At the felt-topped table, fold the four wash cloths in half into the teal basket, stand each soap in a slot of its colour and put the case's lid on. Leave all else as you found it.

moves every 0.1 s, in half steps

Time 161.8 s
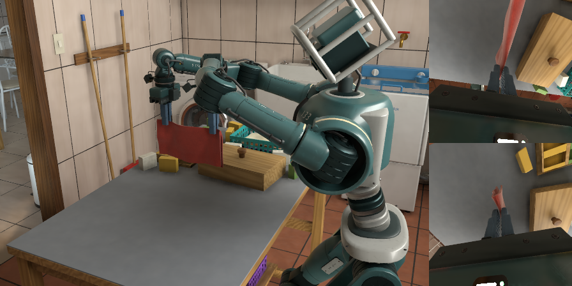C520 R455613608499600500550500587006e526577632 L494613586501600501549499587006e497561512

B483466503
B482465503
B482464503
B482463502
B482462502
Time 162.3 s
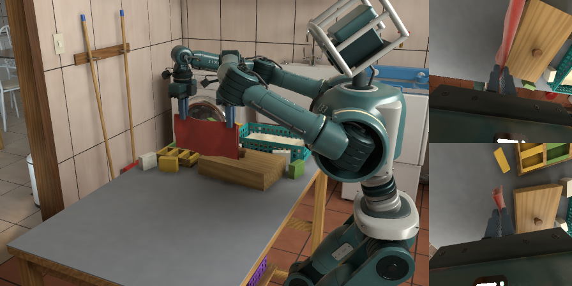C520 R470613625499600500549500587006e539577648 L510613603500600501548499588006e512561528

B481461503
B481461503
B480461503
B480460503
B480460503
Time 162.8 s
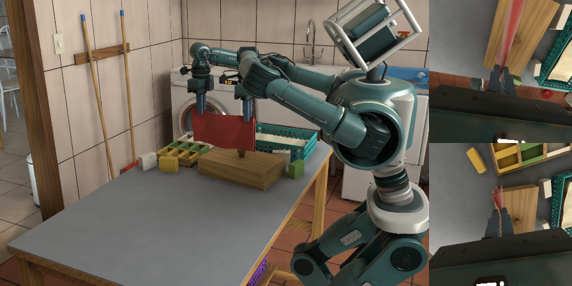C520 R485613641499600500548500588006e554577666 L525613620500600501547499588006e528561545

B481460503
B481460503
B481460503
B480461503
B481462503
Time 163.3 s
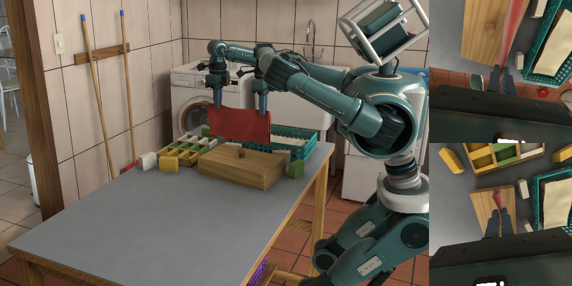C520 R500613659499600500547501588006e569577684 L540613638500600500546499589006e544561563

B481463503
B482463502
B482464502
B483465503
B484466503
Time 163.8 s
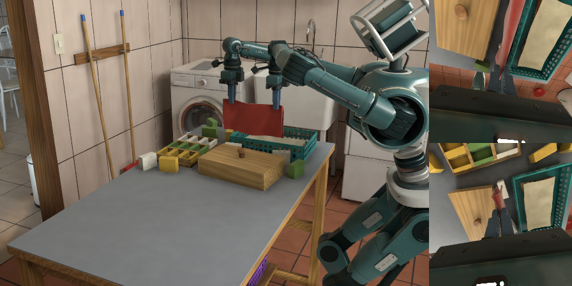C520 R514613675499600500546501589006e582577700 L554613654500600500545499589006e559561579

B484468502
B485469502
B485471502
B486472502
B487474502
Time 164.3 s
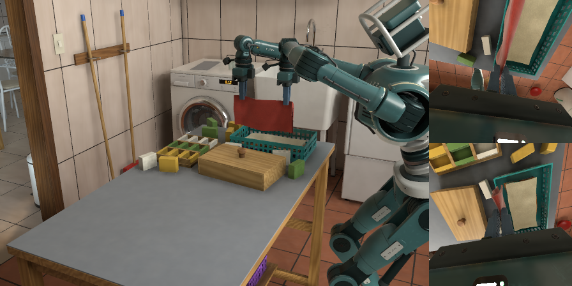C520 R524613687499600500545501589006e593577714 L564613667500600500545499589006e571561593

B488476502
B489478502
B490479501
B491481501
B492484501
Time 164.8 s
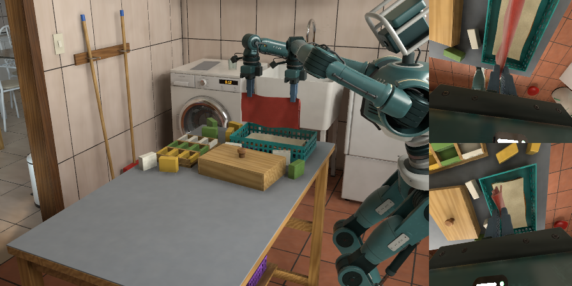C520 R533613698499600500544501590006e601577724 L574613678500600500544499590006e580561603

B493486501
B494488501
B495491501
B497493501
B498495500
